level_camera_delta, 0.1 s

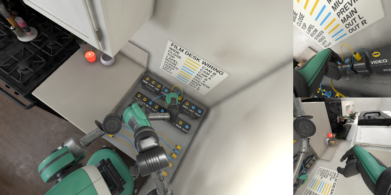R 27 519 154, 38 67 64, -85 -1 52, 10, tips 15 29 125, 15 65 125, 6 44 74, -10 40 66, -21 39 60. L 251 930 350, 4 95 31, -14 31 -94, 8, tips 14 -31 124, 16 -64 126, 7 -44 74, -9 -40 66, -21 -39 59. Base. Camera 1028, 8 93 36, 100 -8 0

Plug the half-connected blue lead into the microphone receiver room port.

R500500500500500500499t500500500i499500500m500500499r500500500l500500500 L500506499500500500500t500500500i500500500m500501499r500500500l500500500 B500500500
